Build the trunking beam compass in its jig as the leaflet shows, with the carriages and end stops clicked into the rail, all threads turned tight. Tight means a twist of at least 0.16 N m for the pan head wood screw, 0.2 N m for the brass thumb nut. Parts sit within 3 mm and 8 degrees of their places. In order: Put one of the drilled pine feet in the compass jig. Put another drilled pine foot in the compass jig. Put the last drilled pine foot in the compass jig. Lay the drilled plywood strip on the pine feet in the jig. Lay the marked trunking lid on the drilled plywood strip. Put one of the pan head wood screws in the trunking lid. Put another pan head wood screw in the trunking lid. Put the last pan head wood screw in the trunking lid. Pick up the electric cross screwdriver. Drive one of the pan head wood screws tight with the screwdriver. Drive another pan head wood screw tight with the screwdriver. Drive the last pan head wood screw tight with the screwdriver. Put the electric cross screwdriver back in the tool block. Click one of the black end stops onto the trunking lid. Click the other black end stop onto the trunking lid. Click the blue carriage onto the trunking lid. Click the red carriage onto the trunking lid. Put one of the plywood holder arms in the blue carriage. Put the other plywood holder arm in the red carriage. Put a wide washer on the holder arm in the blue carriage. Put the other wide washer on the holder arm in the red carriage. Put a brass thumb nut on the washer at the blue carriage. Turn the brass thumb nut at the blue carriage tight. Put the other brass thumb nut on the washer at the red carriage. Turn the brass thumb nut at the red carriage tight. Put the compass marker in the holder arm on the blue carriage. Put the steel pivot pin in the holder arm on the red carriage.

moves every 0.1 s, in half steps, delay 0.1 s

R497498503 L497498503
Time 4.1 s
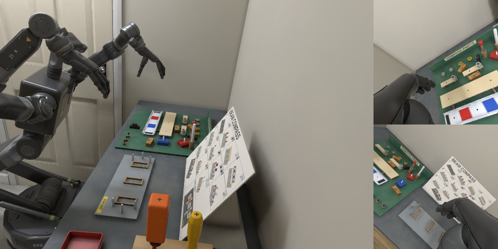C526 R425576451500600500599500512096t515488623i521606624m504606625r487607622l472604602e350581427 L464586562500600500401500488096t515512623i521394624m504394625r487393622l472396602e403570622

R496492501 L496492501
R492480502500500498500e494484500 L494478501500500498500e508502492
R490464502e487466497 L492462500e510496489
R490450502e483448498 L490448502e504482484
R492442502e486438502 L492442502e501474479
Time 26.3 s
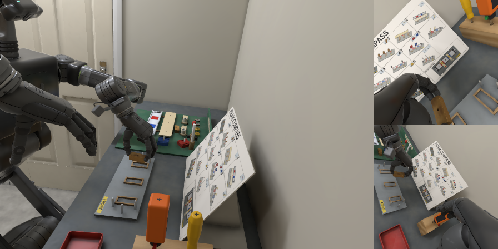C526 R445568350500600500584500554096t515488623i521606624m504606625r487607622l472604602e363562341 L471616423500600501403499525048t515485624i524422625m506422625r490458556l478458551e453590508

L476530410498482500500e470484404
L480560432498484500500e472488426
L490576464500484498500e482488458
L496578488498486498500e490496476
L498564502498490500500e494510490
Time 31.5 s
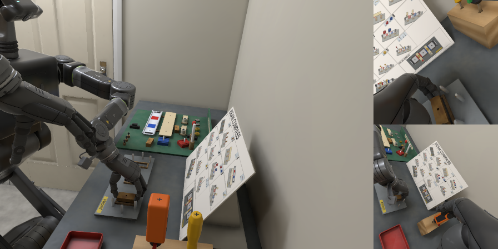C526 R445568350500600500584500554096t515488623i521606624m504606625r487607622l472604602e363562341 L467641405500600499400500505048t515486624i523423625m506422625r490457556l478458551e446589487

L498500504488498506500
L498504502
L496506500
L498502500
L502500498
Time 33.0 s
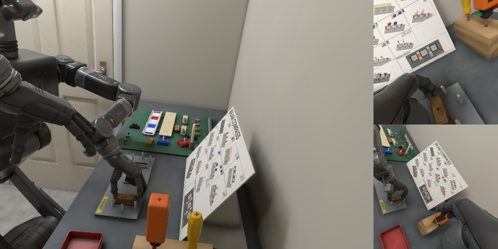C526 R445568350500600500584500554096t515488623i521606624m504606625r487607622l472604602e363562341 L467642405501597477400502505048t514486624i523423625m507422624r490457556l478458551e449594497

hold
L500508504t501487499i499506500m500506500
Lt500499500i500500501m500501500
Lt500501500i500499500m500499500
L498506504t500501500i500498500m500498501
L498504504t500501500i500497499m500497501
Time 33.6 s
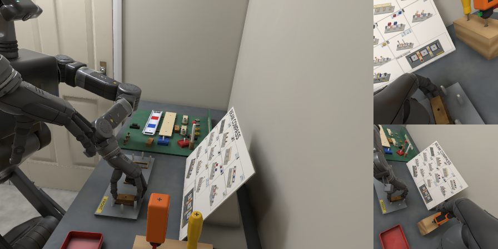C526 R445568350500600500584500554096t515488623i521606624m504606625r487607622l472604602e363562341 L467642405501597477400502505052t514489625i523422625m507422623r490457556l478458551e449594497

L498502504t500501500i500497500m500496501
Lt500507500i500492500m499488502r500501502l500501503
L500498504t501506500m499486502r500502506
L500482506500502502500t501504500m499485502r500501505l501502506
L502462510500506502500m500498500r500501503l501501503
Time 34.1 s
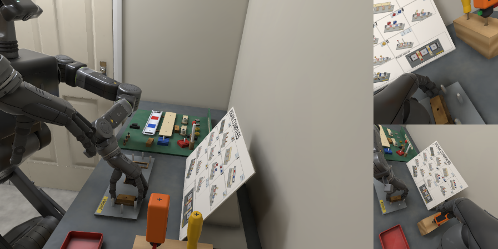C526 R445568350500600500584500554096t515488623i521606624m504606625r487607622l472604602e363562341 L467642405500597477400501505068t515495625i523413625m506410625r490459560l478460553e449594497

L510452536504522500500t500499500m500503500r500500502e518466546
L518454566506540500500r500500502l500500502e526464586
L526464592506552498500r500500502e526470620
L528480602506554498500m500501500r500500502
L530488606506556498500r500500502l500500502
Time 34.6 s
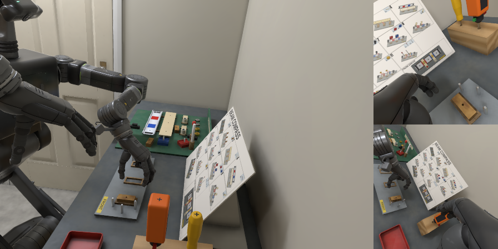C526 R445568350500600500584500554096t515488623i521606624m504606625r487607622l472604602e363562341 L471633419495598482406501533067t515494625i523413625m506411625r490459563l478461558e454587513

L528488602506556498500
L526488604506556496500
L524490604506556496500r500501501l501500501
L518490608506556496500e472488602
L508492608506556494500e468488592
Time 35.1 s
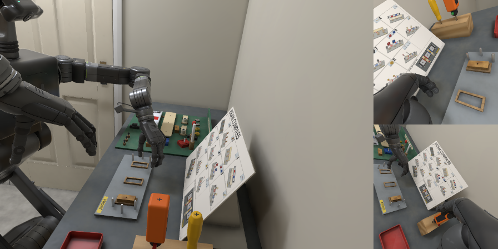C526 R445568350500600500584500554096t515488623i521606624m504606625r487607622l472604602e363562341 L478631445491599491432501574067t515494625i523413625m506412625r490459566l479461560e452585544

L498494608504556494500e464496586
L490498608504556494500e460504582
L484500608504556494500e458508574
L482500606504556494500e458504566
L482500604502556494500
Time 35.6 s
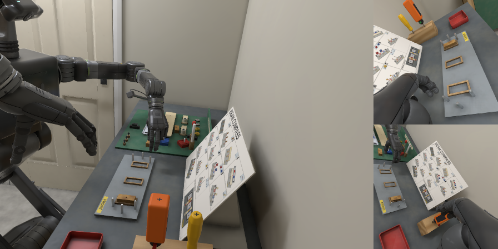C526 R445568350500600500584500554096t515488623i521606624m504606625r487607622l472604602e363562341 L477630473495600498475501597067t515494625i523413625m506412625r490460566l479461560e443584566

L482500600502552494500
L484502588502546494500
L486504572502538496500
L490510550502526498500
L494514532
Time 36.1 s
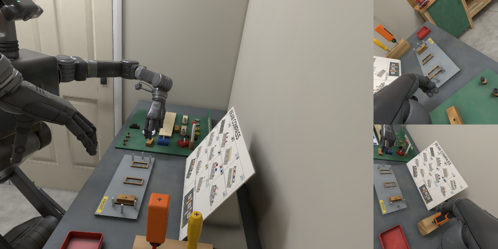C526 R445568350500600500584500554096t515488623i521606624m504606625r487607622l472604602e363562341 L474630495500600500514500599067t515494625i523413625m506412625r490460566l479461560e434585578

L496512516500504500500
hold
hold
hold
hold
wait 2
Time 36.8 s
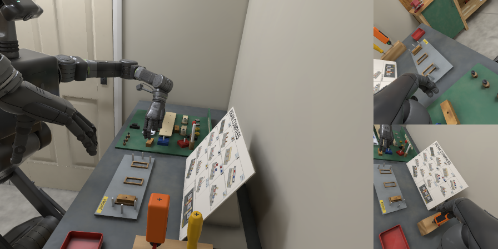C526 R445568350500600500584500554096t515488623i521606624m504606625r487607622l472604602e363562341 L474632498500600500517500598067t515494625i523413625m506412625r490460566l479461560e432586580

hold
L498498498
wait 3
L498512502
L498528502
L498538502502500500500
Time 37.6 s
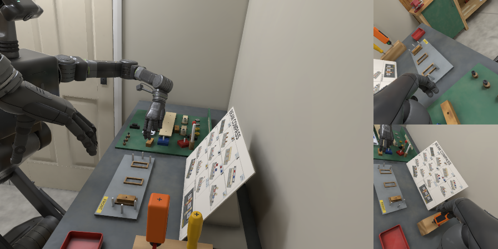C526 R445568350500600500584500554096t515488623i521606624m504606625r487607622l472604602e363562341 L474633497500600500517500598067t515494625i523413625m506412625r490460566l479461560e432586580

L498538500
L498532500
L498524500
L498510500
hold
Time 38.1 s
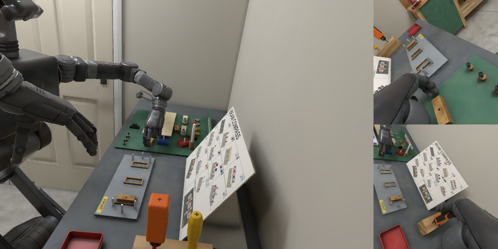C526 R445568350500600500584500554096t515488623i521606624m504606625r487607622l472604602e363562341 L474642498500600500517500598067t515494625i523413625m506412625r490460566l479461560e432589579

hold
hold
Lt500496500i500505500m500505500
hold
Li500505500m500505500
Lt500497500i500505500m500505500
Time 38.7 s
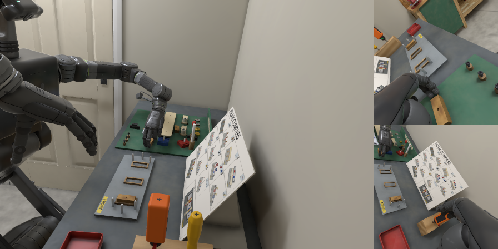C526 R445568350500600500584500554096t515488623i521606624m504606625r487607622l472604602e363562341 L474643498500600500517500598059t515491625i523417625m506416626r490460566l479461560e432589579

Lt500496500i500505500m500505500
Li500505500m500505500
Lt500496500i500505500m500505500
Lt500501500i501500500m500505500
Lt500495499i500502499m500502499
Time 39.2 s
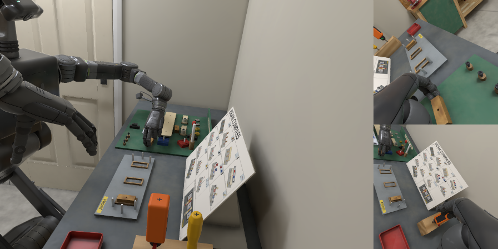C526 R445568350500600500584500554096t515488623i521606624m504606625r487607622l472604602e363562341 L474643498500600500517500598051t515489625i523422625m506422626r490460566l479461560e432589579

Lt501485498i500506499m500505498r500500498l500500498
Lt501476496i499510498m500508497r500500497
Lt501476496i499511498m500510497l501500497
L498496500t501476496i499513498m500512497r500500497
L498490500t502476496r500500497l501500497
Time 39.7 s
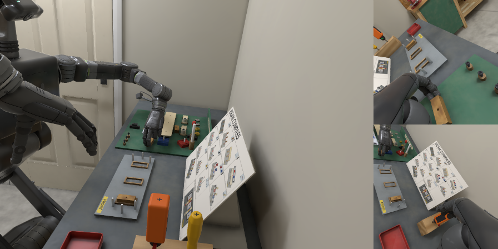C526 R445568350500600500584500554096t515488623i521606624m504606625r487607622l472604602e363562341 L474643498500600500517500598049t515487624i524423625m506423625r490460563l479461558e432589579

L500476500r500500497e500488502
L500460502500496500500r500500497l500500498e500480504
L498440494500484500500r500500497l500500498
L496424484500464500500
L496424458500448500500r500499498l500499498
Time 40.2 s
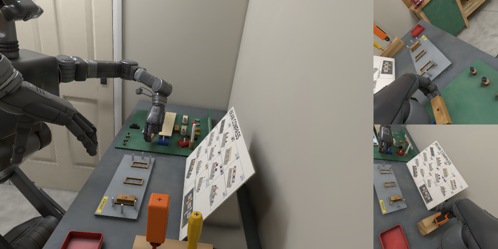C526 R445568350500600500584500554096t515488623i521606624m504606625r487607622l472604602e363562341 L474633497500600501510499600048t515487624i524424625m507423625r491460559l479461554e431585581

L494446428500440500500
L492470402500438500500
L492488392498438500500r499499499l500499499
L490496392498438500500
L490498392498438498500e560488410
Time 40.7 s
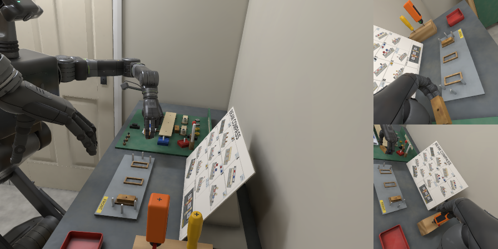C526 R445568350500600500584500554096t515488623i521606624m504606625r487607622l472604602e363562341 L472624476499600500459500591048t515487624i524424625m507423625r490459557l479459552e441582570

L490498394500438498500t503476496r500498499l500499499
L490496392500436498500
L490498390500436500500
L492500392500436500500
L492510398500438500500e524496350
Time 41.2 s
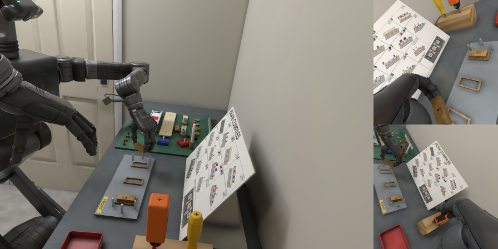C526 R445568350500600500584500554096t515488623i521606624m504606625r487607622l472604602e363562341 L470624451500600500420500560048t516487624i524424625m507423625r490457556l478458551e452580545

L492524406500440498500e510504354
L492542432500446498500e500518384
L494558464500454500500e494532418
L498556490500464500500
L500544500500480500500
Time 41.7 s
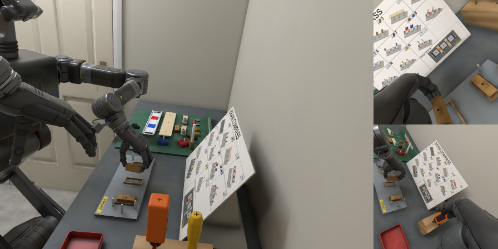C526 R445569350500600500584500554096t515488623i521606624m504606625r487607622l472604602e363562341 L469632430500600500401500515048t516487624i524424625m507423625r490457556l478458551e454583513

L498530502500492498500
L498514502
hold
hold
hold
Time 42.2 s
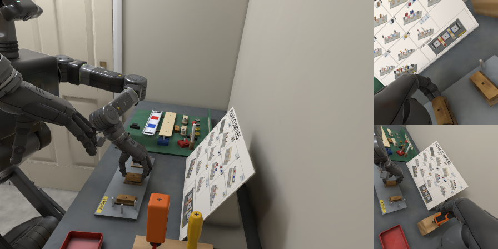C526 R445568350500600500584500554096t515488623i521606624m504606625r487607622l472604602e363562341 L469639429500600500400500506048t516487624i524424625m507423625r490457556l478458551e453587510

hold
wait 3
L498498504496500500500
L498500508486498494500
L500504510476498490500
L500506510480500492500
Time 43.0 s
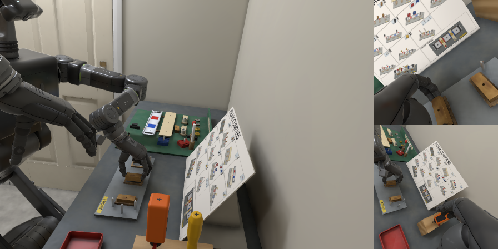C526 R445568350500600500584500554096t515488623i521606624m504606625r487607622l472604602e363562341 L469639430503600494400503505048t516487624i524424625m507423625r490457556l478458551e454588512

L498506506
L498504502
L498502500
L496500504
L494500508
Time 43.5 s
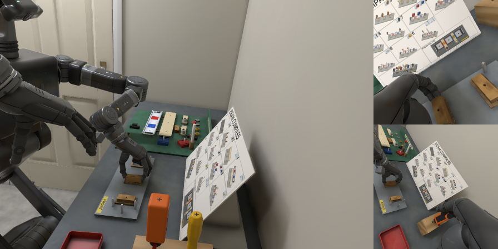C526 R445568350500600500584500554096t515488623i521606624m504606625r487607622l472604602e363562341 L469640430505599488400506505048t516487624i524424625m507423625r490457556l478458551e454590516

L494500508504498500500
L496500504506500502500t501476496
L498500498512500506500
L500502496516500508500
L500506496516500506500
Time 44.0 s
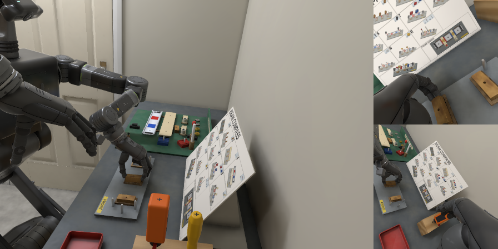C526 R445568350500600500584500554096t515488623i521606624m504606625r487607622l472604602e363562341 L469641431503600494400503505048t516487624i524423625m507423625r490457556l478458551e454590515

L500506498512500504500
L500504500
hold
hold
Lt500488499i499506500m499506499
L500500502t499500500i500501500m500501500
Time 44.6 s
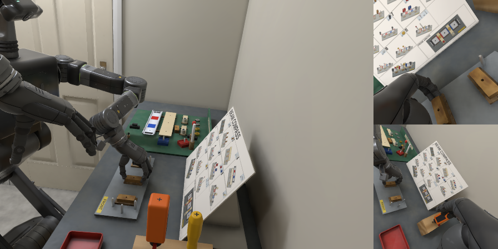C526 R445568350500600500584500554096t515488623i521606624m504606625r487607622l472604602e363562341 L469642430501600501400501505050t516488624i524423625m506423625r490457556l478458551e453589510

Lt500501500i500499500m500499500
Lt500501500i500498500m500498500
L498498502t500501500i500497500m500497500
L498496502t500502500i500497500m500497500
Lt500504500i500494500m500492500r500501504l500502503
L500494502t500502500l500501503
L498488502m500496500r500502507l501502506e502488498
L498482502l500501504
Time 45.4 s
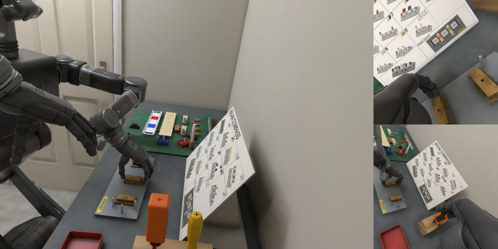C526 R445568350500600500584500554096t515488623i521606624m504606625r487607622l472604602e363562341 L469641430500600501400500505062t515492624i524416625m507414625r490458560l478460554e453588510

L498476502r500499503l500500503
L500474502r500500502l500500502
L500482504r500500502
hold
L498498502r500501501l501500501
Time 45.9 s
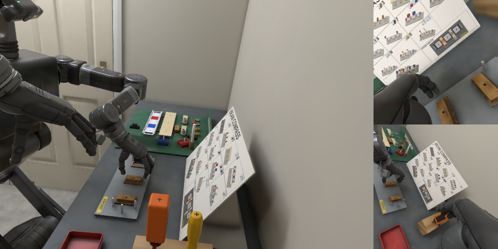C526 R445568350500600500584500554096t515488623i521606624m504606625r487607622l472604602e363562341 L469637430500600501400500505062t515492624i524415625m507415625r490459565l478460558e454586510

Lr500501501
hold
Li499498500m500501500
Lt500504501i498493501m499511498
Lt500512500i495486500m498533480
Lt500517499i494484499m499539461l500501501
Lt500515498i494487498m501527456
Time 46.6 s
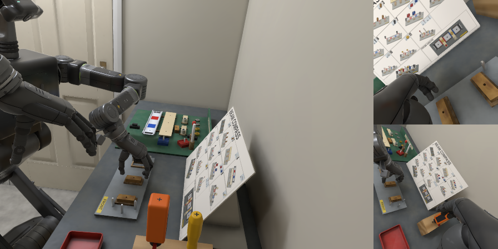C526 R445568350500600500584500554096t515488623i521606624m504606625r487607622l472604602e363562341 L469637430500600501400500505063t515497625i522408626m505429620r490460566l479460559e454586510

Li496493498
hold
Lm500500496
hold
hold
L500476504500508500500t500495501i500504501
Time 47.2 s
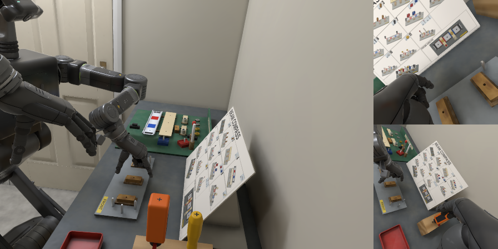C526 R445568350500600500584500554096t515488623i521606624m504606625r487607622l472604602e363562341 L469637430500600501400500505071t515512623i516395624m506456575r490460566l479461560e454586510

L500456508500516500500t500489501i500513502
L508444532500524500500t500485501i500517502
L516450560500530500500i499510501
L526466586498536500500t500493501i500506501m500501499r500500499l500500499e500478616
L528484598498538500500t500498500i499500500r500499500l500499500
